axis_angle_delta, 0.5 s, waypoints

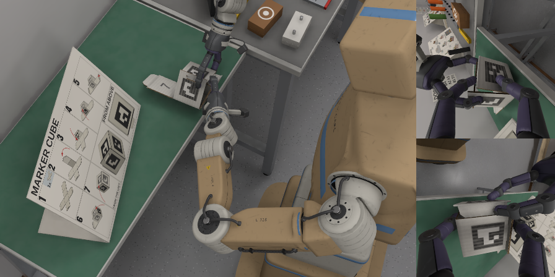R 474 -134 949, 8 64 -77, 11 76 64, 82, tips 0 -55 146, 0 44 146. L 444 -106 954, 38 -77 -51, -11 51 -86, 34, tips 0 27 146, 0 -23 146. Base. Camera 148 745 2398, 16 -43 -89, -94 -34 0

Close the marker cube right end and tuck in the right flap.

right position: -0.1 0.0 -0.3; rotation: -0.30 0.16 0.94 0.4; gripper: 6.8; thumb: 0.0 2.6 -0.1; index: 0.0 -4.1 -1.0
left position: 0.2 -1.7 2.8; rotation: -0.04 -0.89 -0.46 3.3; gripper: 2.9; thumb: 0.0 -0.4 0.0; index: 0.0 0.0 0.0
base: 0.0 0.0 0.0
